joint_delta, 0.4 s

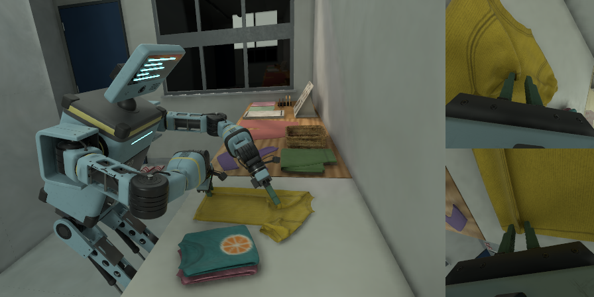R joints 110 26 -92 115 -101 58 -91, 416 37 32, 1 50 -87, 0 -87 -50, 20. L joints 115 12 -98 71 -115 46 -94, 688 -31 35, 52 -35 -78, 12 -87 48, 22. Torso joints 357. Base. Camera 724 -956 556, -22 92 -31, 97 21 -7

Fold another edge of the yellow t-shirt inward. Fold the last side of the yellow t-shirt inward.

R541546509541539538493505 L532500511521533546492499 B500500500
